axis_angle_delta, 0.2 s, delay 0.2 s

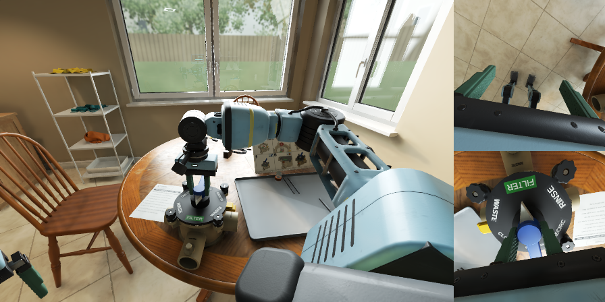R 493 -381 918, 1 -1 -100, 88 47 1, 37. L 537 31 928, 0 0 -100, 0 -100 0, 110. Base. Head -56 27. Camera 186 -75 1270, 50 -74 -45, -83 -56 0

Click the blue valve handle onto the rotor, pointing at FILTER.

right position: 0.0 0.0 0.6; rotation: -0.69 0.68 0.25 0.2; gripper: 0.1
left position: 0.1 0.0 0.0
base: 0.0 0.0 0.0
head: 0.0 -0.1
